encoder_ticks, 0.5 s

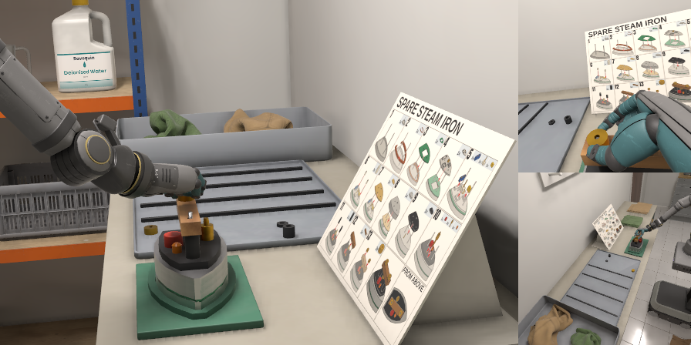R joints 62 33 49 126 99 29 -85, 507 41 147, 17 81 -56, 98 -21 0, 9, tips 11 24 104, 13 56 105, 5 37 54. Torso joints 539. Base. Camera 453 -1154 467, 14 96 -24, 99 -15 -4
2757,2418,2601,3478,3175,2382,1083,9,11,24,104,13,56,105,5,37,54,539,0,0,2048

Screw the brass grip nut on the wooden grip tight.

2654,2298,2556,3605,3719,2419,787,0,17,51,92,18,28,93,5,37,54,539,0,0,2048
